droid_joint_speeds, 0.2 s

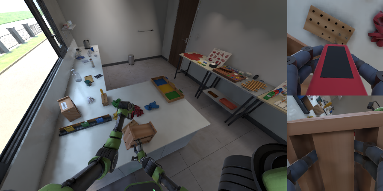R joints -43 -20 90 -16 -17 48, 440 27 974, 94 33 -1, 14 -37 92, 53, tips 0 -35 144, 12 36 146, -12 36 146. L joints -15 25 77 8 -64 168, 662 53 1046, -1 0 -100, 90 -44 -1, 35, tips 0 27 144, 12 -26 146, -12 -24 146. Torso joints 816. Base. Head -6 43. Camera 116 -9 1827, 72 -7 -69, -10 -99 0

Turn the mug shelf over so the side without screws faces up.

[0.49, -0.12, 0.19, 2.40, -0.04, -2.24, 0.70, 0.000, 0.000, 0.000, 0.000, 0.000, 0.000, 0.000, 0.000, 0.000, 0.00, 0.00, -0.01, 0.00, 0.00, 0.00, 0.84, 0.000, 0.000, 0.000, 0.000, 0.000, 0.000, 0.000, 0.000, 0.000, 0.000, 0.000, 0.000, 0.00, 0.00, 0.00]
